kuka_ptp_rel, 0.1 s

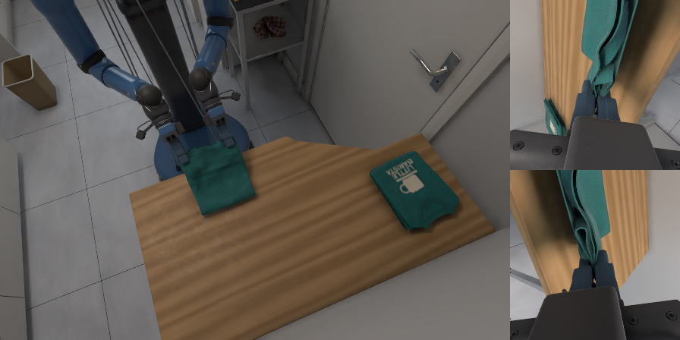R joints -28 -16 118 -22 -52 -58, 487 -71 107, 81 10 -57, 58 -2 82, 8. L joints -31 -13 117 -33 -59 -53, 492 88 106, 81 5 -58, -58 2 -81, 8. Torso joints 696. Base. Camera 1023 -10 987, -41 14 -90, 40 92 -4

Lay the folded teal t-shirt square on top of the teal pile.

R: PTP_REL {A1 0.90, A2 1.33, A3 0.98, A4 2.69, A5 -3.71, A6 -2.64}
R: GRIP(8.3)
L: PTP_REL {A1 1.01, A2 1.28, A3 1.15, A4 2.97, A5 -3.23, A6 -3.24}
L: GRIP(8.1)
